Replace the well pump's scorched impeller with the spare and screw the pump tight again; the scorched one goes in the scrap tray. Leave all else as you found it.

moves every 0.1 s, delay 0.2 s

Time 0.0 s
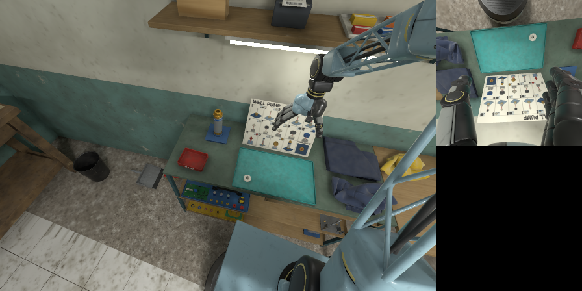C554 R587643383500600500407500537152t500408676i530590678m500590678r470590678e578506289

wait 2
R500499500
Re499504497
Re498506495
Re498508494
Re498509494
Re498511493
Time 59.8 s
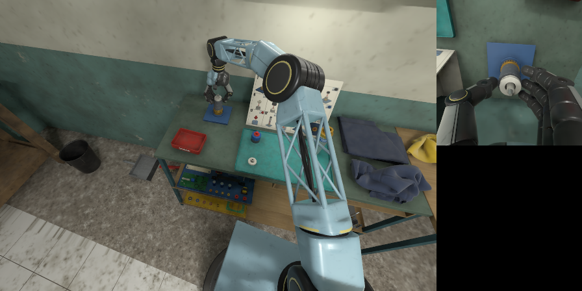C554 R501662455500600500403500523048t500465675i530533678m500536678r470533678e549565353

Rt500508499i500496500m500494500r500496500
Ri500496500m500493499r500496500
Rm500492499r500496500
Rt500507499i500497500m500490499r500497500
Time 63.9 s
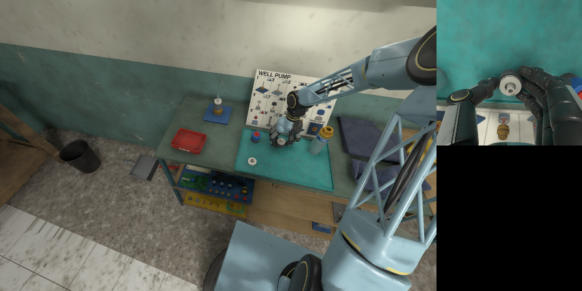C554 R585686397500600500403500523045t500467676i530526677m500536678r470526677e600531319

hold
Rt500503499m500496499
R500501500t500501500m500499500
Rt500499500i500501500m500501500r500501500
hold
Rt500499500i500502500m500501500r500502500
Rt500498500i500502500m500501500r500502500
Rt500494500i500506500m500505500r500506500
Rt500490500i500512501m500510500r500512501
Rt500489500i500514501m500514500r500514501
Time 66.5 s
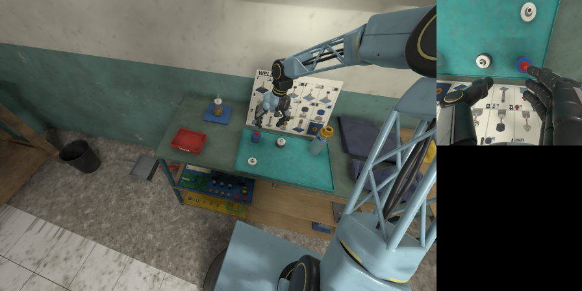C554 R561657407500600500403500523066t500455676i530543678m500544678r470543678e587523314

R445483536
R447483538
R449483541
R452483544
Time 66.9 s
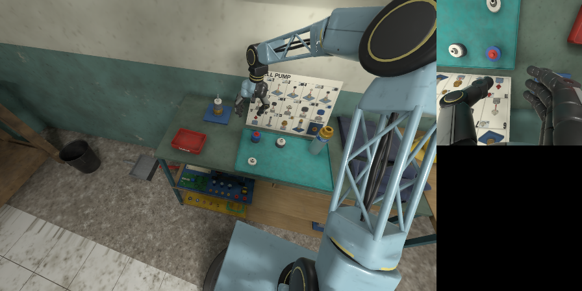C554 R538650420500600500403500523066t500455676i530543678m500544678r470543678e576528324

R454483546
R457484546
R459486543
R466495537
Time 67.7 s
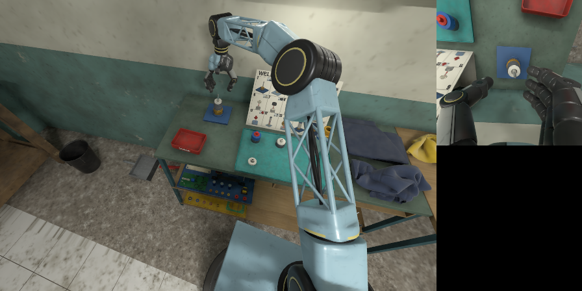C554 R503640452500600499403500523066t500455676i530543678m500544678r470543678e550556348

R501543501
R500531500
R501521500
R501510500
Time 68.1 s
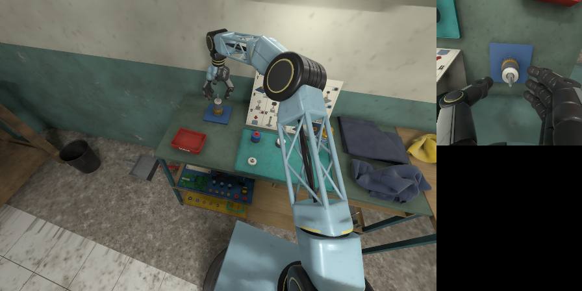C554 R501657455500600500403500523066t500455676i530543678m500544678r470543678e549564352

R501504500
hold
hold
hold
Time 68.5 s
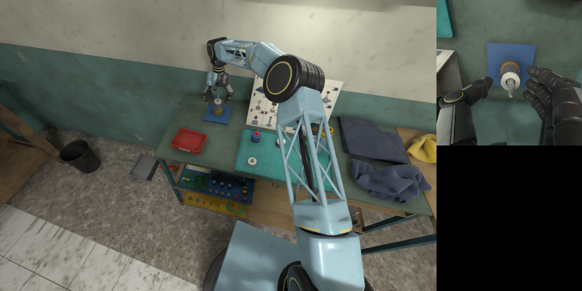C554 R501663455500600500403500523066t500455676i530543678m500544678r470543678e549566353

R500505499t500502500i500498500m500498500r500498500
R500509499t500506500i500494500m500495500r500494500
R500511500t500509500i500491500m500491500r500491500
R500509500t500511500i500489500m500489500r500489500
R500505500t500501500i500499500m500499500r500499500
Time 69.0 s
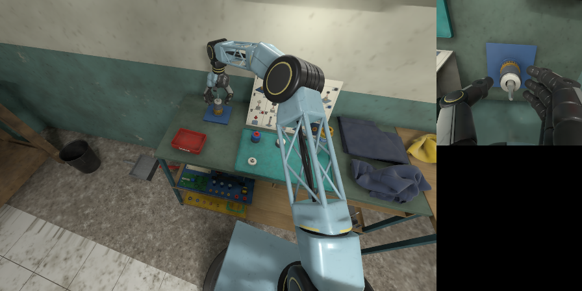C554 R501665455500600500403500523063t500456676i530542678m500543678r470542678e549567353

Rt500504499i500498499m500499499r500498499
R501499500t500506498i500497499m500497499r500497499
Rt500511498i500493499m500494499r500494499
hold
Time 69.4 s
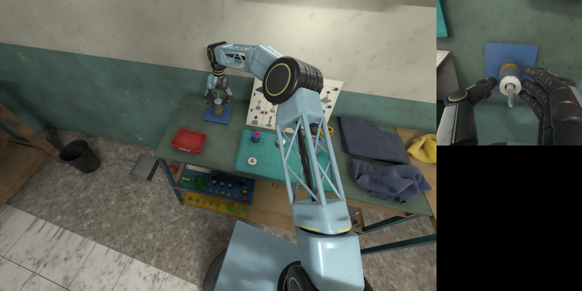C554 R501667455500600500403500523051t500462676i530535678m500537678r470535678e549568354

Rm500493500r500496500
Rt500507499i500497500m500491499r500497500
Rm500490499r500497500
Rt500507499i500498500
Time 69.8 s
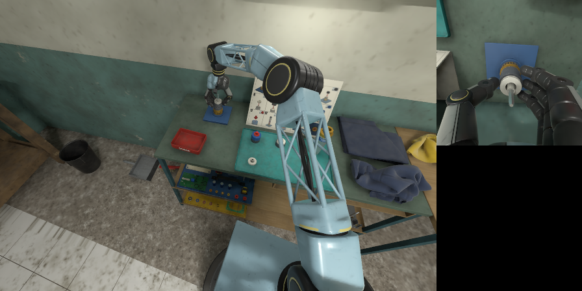C554 R501667455500600500403500523046t500468675i530529677m500537678r470530677e549568354

Ri500498499m500489498r500498499
hold
Ri500499500r500499500
R500499500
R500493500t500506499
R500485500m500490498
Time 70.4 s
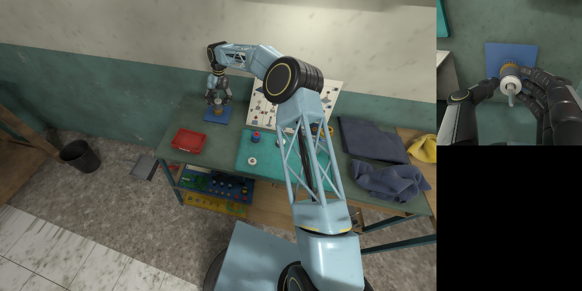C554 R501667455500600500403500523045t500468675i530526677m500537678r470526676e549567354

R500478500t500505499m500491499
R500476499i500501500r500501500
R500476499t500504499m500492499
R500474500
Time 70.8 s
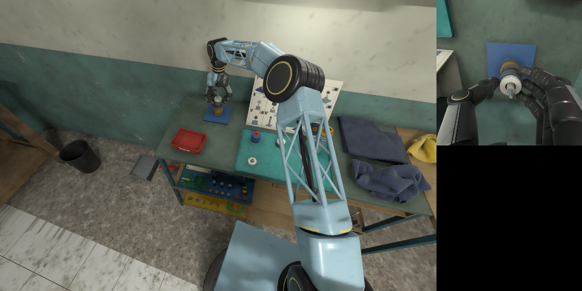C554 R501662455500600501403500523045t500468676i530526677m500537678r470526677e549566353

R501468500
R501463499t500503499m500491498
R505462495
R510468490t500504499
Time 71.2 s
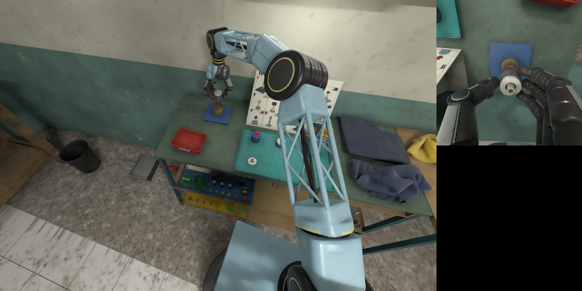C554 R501651455500600501403500523046t500468676i530527677m500537679r470527677e549562351

R520483481t500505499
R528496472t500506498m500491498
R535507463e535463475
R540513458e537463472
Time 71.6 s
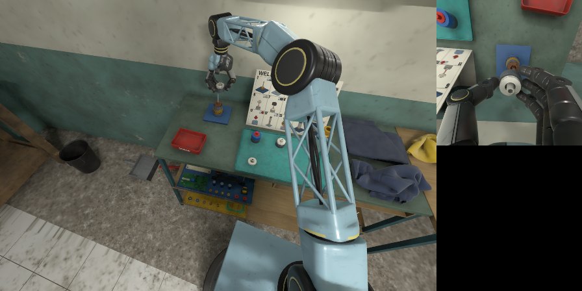C554 R504640452500600501403500523046t500467676i530527677m500536678r470527677e552553346

R544516454t500506499i500499500r500499500e536465469
R546517452t500507499m500490498e533467468
R547517452
R547517452
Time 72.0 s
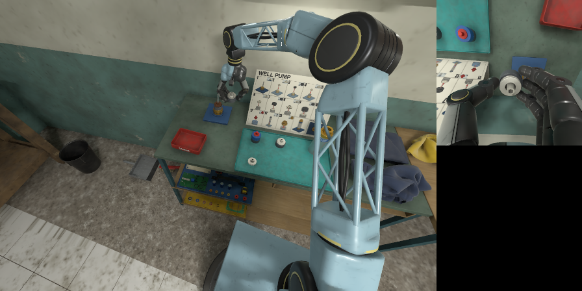C554 R521644435500600501403500523045t500468675i530527677m500536678r470527677e566538334

R547518452m500491498
R547518452t500505499i500501500
R547518452m500492499r500501500
R546517452t500504499
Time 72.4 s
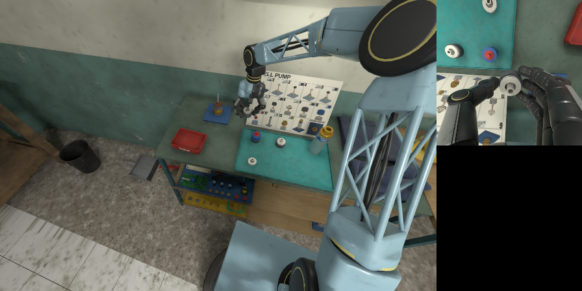C554 R540651415500600501403500523045t500468676i530526677m500536678r470526677e578526321

R546517452
R546518452m500491498
R545520454
R542523457
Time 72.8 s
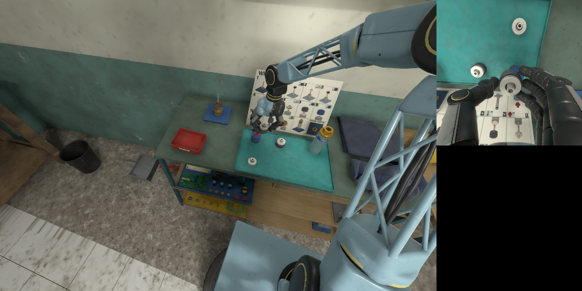C554 R559659396500600501403500523046t500468676i530527677m500536679r470527677e586518308

R534531466
R524539475t500505499
R513542486
R506537494
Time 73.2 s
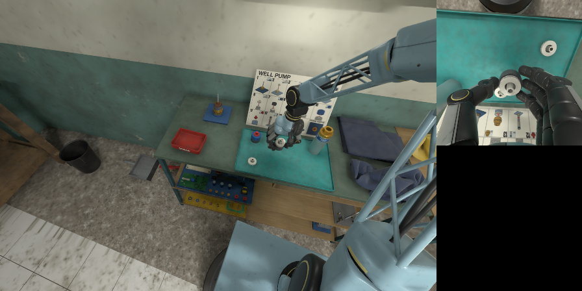C554 R576669379500600501403499523045t500467676i530527677m500536678r470527677e592515301

R502527498
R500518500
R499508500
hold
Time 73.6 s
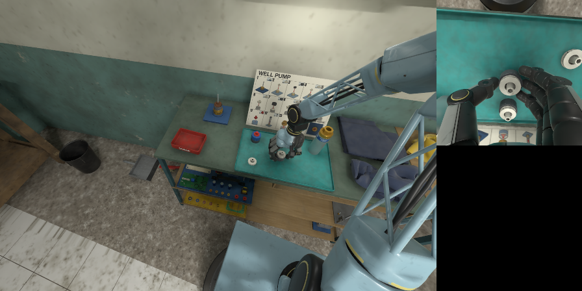C554 R579684375500600500403500523045t500467676i530527677m500536678r470527677e595521308

hold
R500501500t500505499m500493499
R501502500t500502500m500497500
Rt500499500m500501500
Ri500501500r500501500
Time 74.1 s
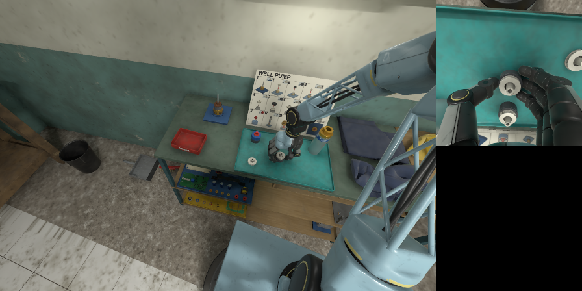C554 R579686375500600500403500523045t500467676i530527677m500536678r470527677e595522310

Rt500499500i500502500m500501500r500502500
Rt500498500m500501500
Rt500496500i500503500m500503500r500503500
Rt500492500i500509500m500507500r500509500
Rt500487500i500513501m500512500r500512501
Rt500485500i500513501m500514500r500512501
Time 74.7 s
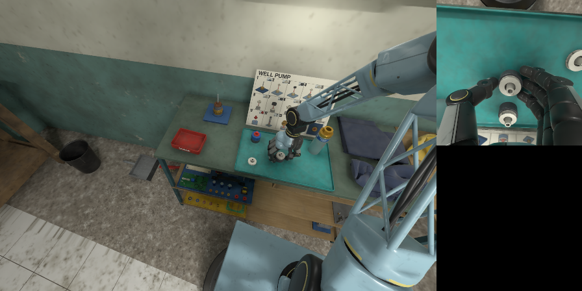C554 R579686375500600500403500523049t500465676i530529677m500538678r470529677e595522310

Rt500487500m500513500r500508501
Rt500497500i500502500m500506500r500501500
R499495500t500504500m500497500
R499487500t500505500i500499500m500490500
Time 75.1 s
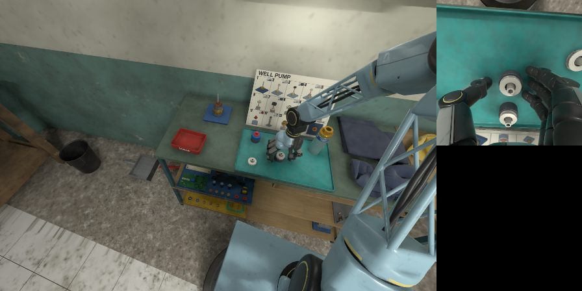C554 R579686375500600500403500523077t500451676i530541678m500551678r470540678e595522310

R500473500t500505500m500489500
R500461500t500504500m500495500
R495454505m500496500
R487454513t500503500i500498500m500499500r500498500
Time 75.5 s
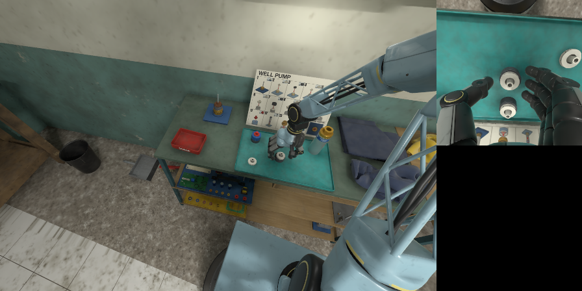C554 R579679375500600501403500523064t500455676i530540678m500543678r470540678e594519306

R477463525t500505499i500497500m500498500r500497500
R467473535t500501500i500500501m500500501r500500501
R459481543i500501500m500498500r500501500
R454483547
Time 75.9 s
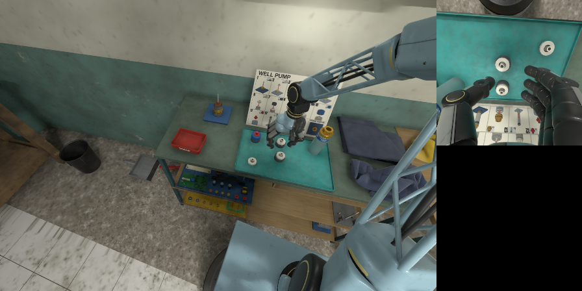C554 R573662382500600501403500523059t500459676i530538678m500541678r470538678e590513298

R454484547
R454484547
R454485547e485520532
R454485547e484522533
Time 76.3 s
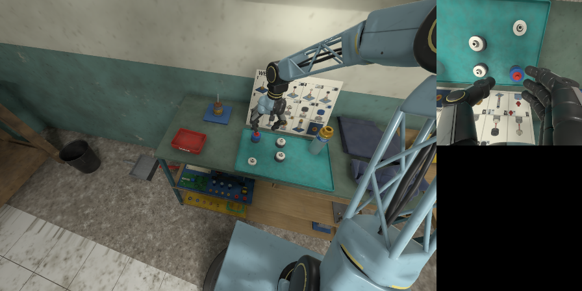C554 R555655400500600500403500523058t500459676i530539678m500540678r470539678e584518309

R455485547
R455484546
R455484546
R455485547
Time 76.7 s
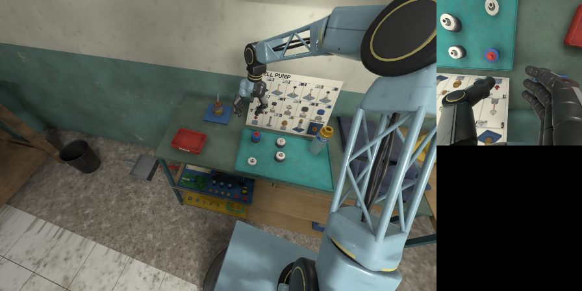C554 R536648419500600500403500523058t500459676i530540678m500539678r470540678e577527322

R455485547
R454485547
R457487544
R462492539
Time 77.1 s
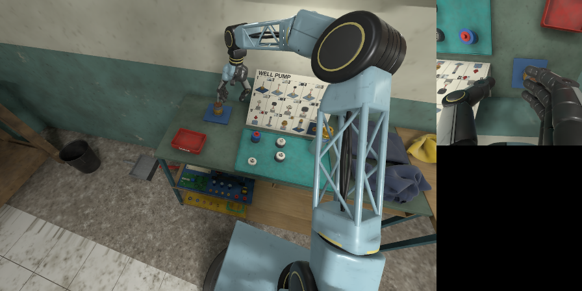C554 R520643436500600499403500523058t500459676i530540678m500539678r470540678e566539336

R471504531
R480518521
R489535512
R497548505
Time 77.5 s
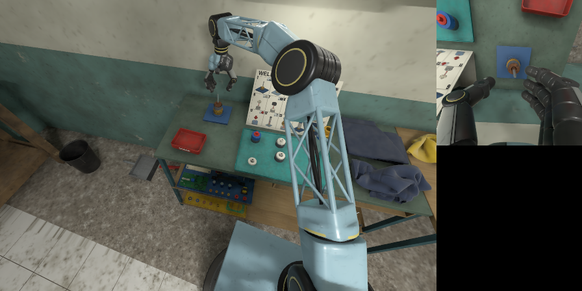C554 R503641453500600499403500523058t500459676i530540678m500539678r470540678e551555347

R500550501
R501544500
R501531500
R501520500
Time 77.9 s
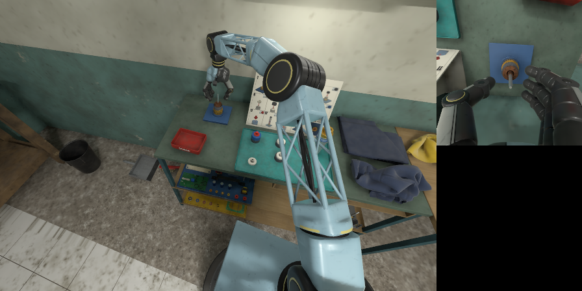C554 R501659455500600500403500523058t500459676i530540678m500539678r470540678e548564352

R500510499
R500504499
hold
hold
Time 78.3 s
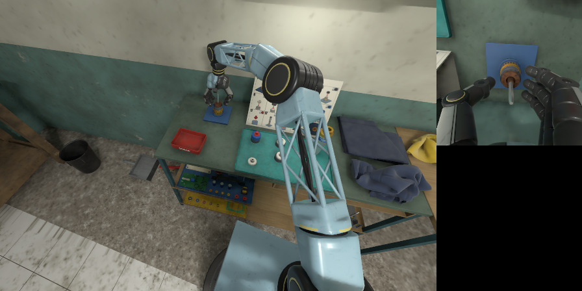C554 R501667455500600500403500523058t500459676i530540678m500539678r470540678e549567353

hold
R500501500
R500505500t500504500i500496500m500496500r500496500
R500508500t500507500i500493500m500493500r500493500
R500506500t500511500i500490500m500490500r500490500
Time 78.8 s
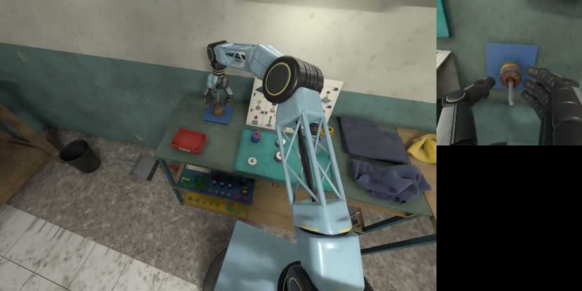C554 R501667455500600500403500523058t500459676i530540678m500539678r470540678e549567353

R500502500t500512500i500489500m500489500r500488500
Rt500502500i500499500m500499500r500499500
Rt500501499i500501500m500499499r500501500
Rt500501498r500503499
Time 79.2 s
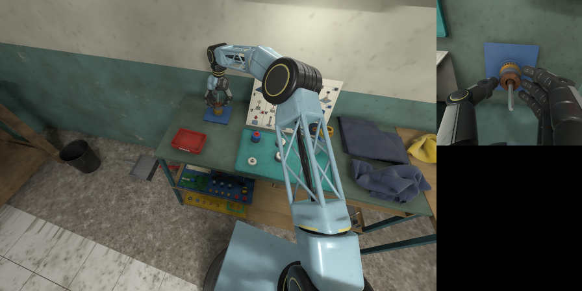C554 R501669455500600500403500523042t500467676i530531678m500532678r470531678e549568354

Rt500507498i500496499m500493499r500496499
Rt500508498i500495499r500495499
Ri500495499
Rt500506499m500492499r500497500
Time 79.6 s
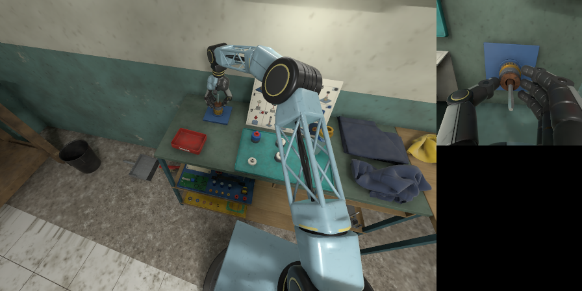C554 R501669455500600500403500523040t500469675i530531678m500533678r470530677e549568354

Rt500507499i500497500m500491498r500497500
hold
Rm500490498
Rt500508498i500498500r500498500
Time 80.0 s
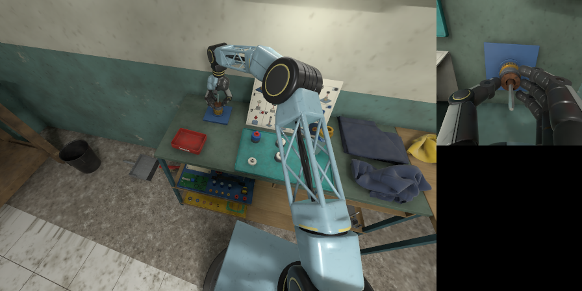C554 R501669455500600500403500523037t500472675i530526677m500532679r470525677e549568354

Rm500489498
R500499500
R500493500
R500485500e503496498
R500478499
R500477499
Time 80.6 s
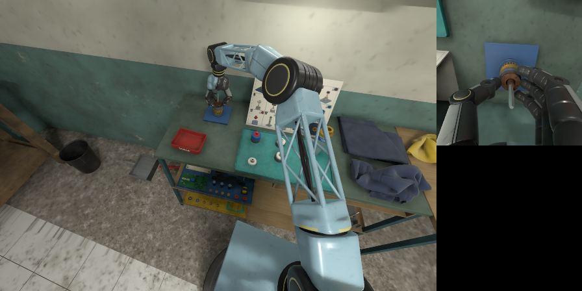C554 R501668455500600500403500523037t500472675i530523677m500532679r470523677e549568354

R500477500
R500476500
R500470500
R499465498
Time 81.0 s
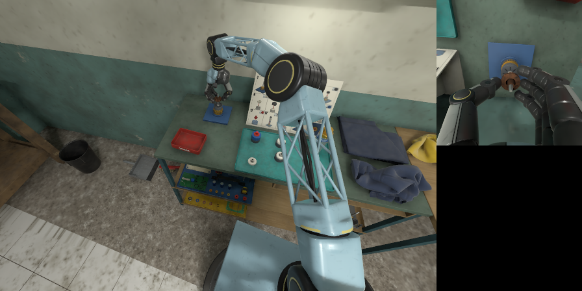C554 R501658455500600500403500523037t500472675i530523677m500532679r470523677e549565352

R496468493
R491477487
R483492477500501500500
R476505467500502500500
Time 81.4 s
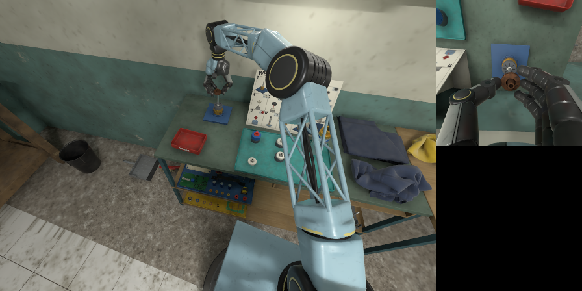C554 R500647454500600501403500523037t500472675i530523677m500532679r470523677e549560350

R469515456499502500500
R465518451499503500500
R463521448499503500500
R463520447500503500500e490480484
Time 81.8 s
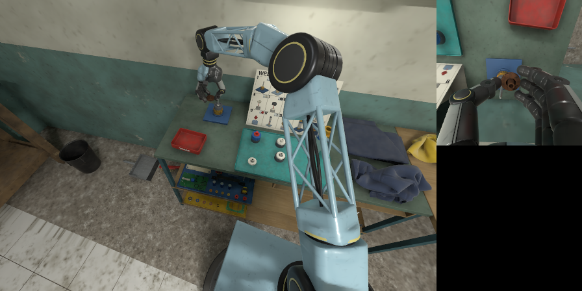C554 R490648439500600500403500525037t500472675i530523677m500532679r470523677e548550344

R463520447500503500500
R463520448500503500500i500499500m500488497r500499500
R465523451499502500500
R468527456499502500500
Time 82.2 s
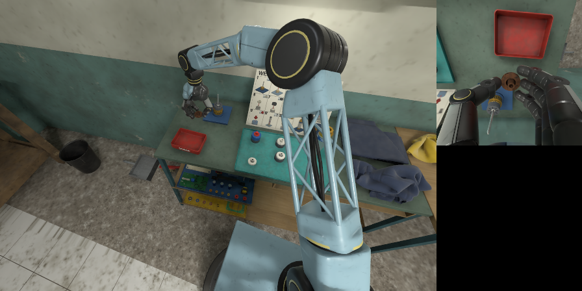C554 R474657417501600501405500530037t500472675i530523677m500532679r470523677e543542337

R477532468
R486534480500501501500
R495529492
R498520497
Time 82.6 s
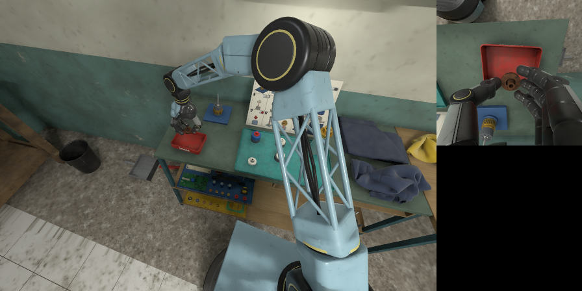C554 R463668402501600500405501532037t500472675i530522677m500532679r470522677e535539333

R499509499
hold
hold
hold
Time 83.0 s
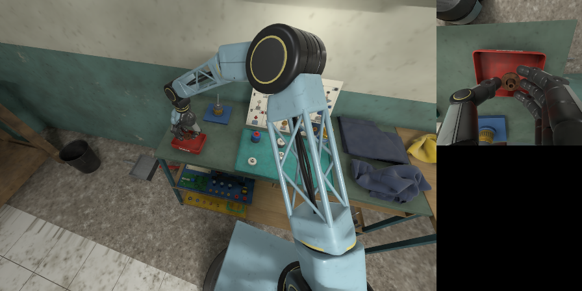C554 R462676400500600500405500532037t500472675i530522677m500532679r470522677e533542335

R500506500
R500513500
R500520500
R501521500
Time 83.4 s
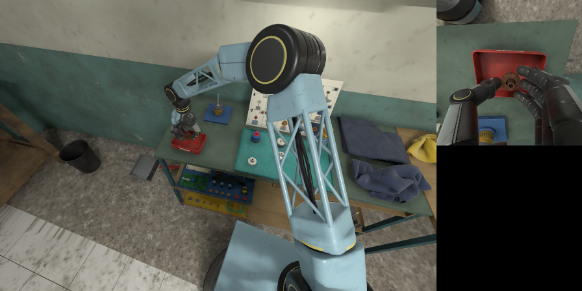C554 R462677400500600500405500532037t500472675i530522677m500532679r470522677e533543335

R501518500
R501512500
R500506500
hold
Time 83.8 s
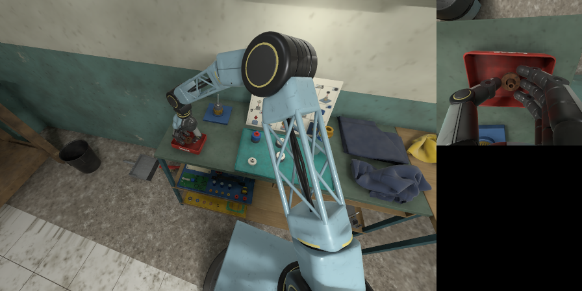C554 R462685400500600500405500532037t500472675i530522677m500532679r470522677e532547338

hold
Rt500506499m500491498
R500499500t500502500m500497500
R500498500t500499500m500501500
Ri500501500r500501500
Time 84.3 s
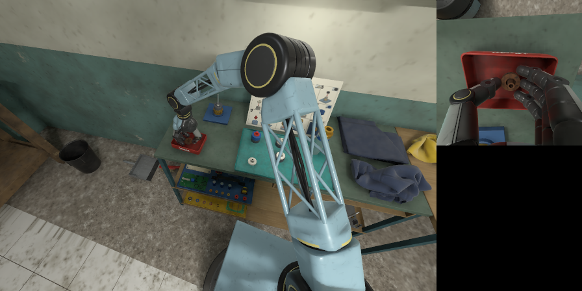C554 R462686400500600500405500532037t500472675i530522677m500532679r470522677e531547338

Rt500499500i500502500m500501500r500502500
Rt500499500
Rt500497500i500504500m500503500r500504500
Rt500492500i500509501m500506499r500510501
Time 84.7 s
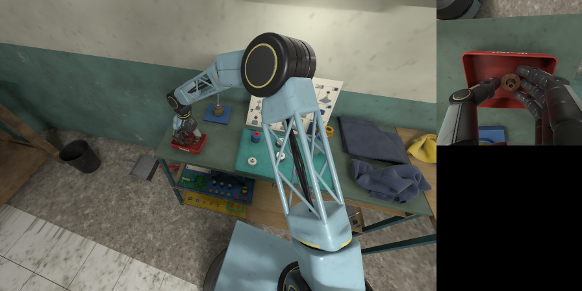C554 R462685400500600500405500532040t500470676i530523677m500534679r470523677e531547338

Ri500510501m500505499r500510501
Ri500508501m500502499r500509501
Ri500505500m500499499
R501498499t500498500i500503500m500498500r500503500
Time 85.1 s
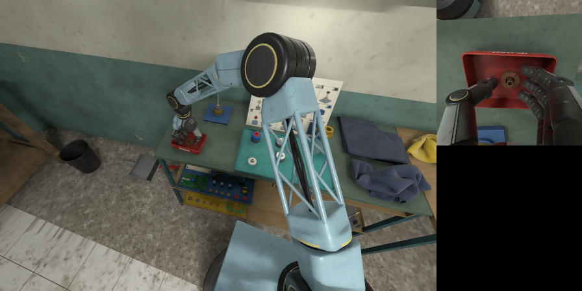C554 R462685400500600500405500532051t500464676i530532678m500539679r470532678e531547338

R501491499i500503500r500502500
R501482500
R502471499i500501500m500499500
R506464498
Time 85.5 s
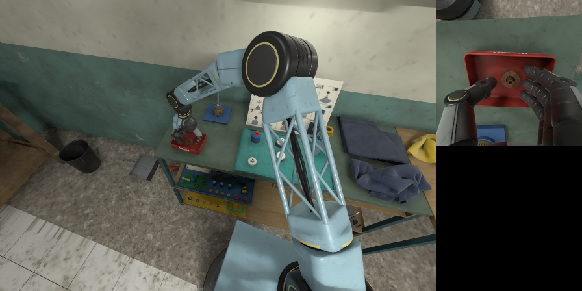C554 R462683400500600500405500532052t500462676i530536678m500537678r470536678e532546337

R516467493
R528477489
R542490484
R553497480e533477484
